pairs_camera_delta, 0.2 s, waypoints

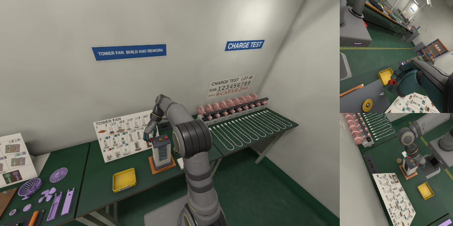R -101 143 623, 0 80 60, -71 43 -56, 14, tips 13 26 104, 20 51 105, 5 53 105. Base. Camera 776, 0 -80 -60

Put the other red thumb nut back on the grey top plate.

position x=+9 y=-6 z=+12 rotation rx=-0.5 ry=-11.2 rz=-8.4 grip=-13 thumb thumb_x=+1 thumb_y=+13 thumb_z=-4 index index_x=-1 index_y=-6 index_z=-2 middle middle_x=+1 middle_y=-7 middle_z=-3 | base forward=+0 left=+0 turn_left=+0.0
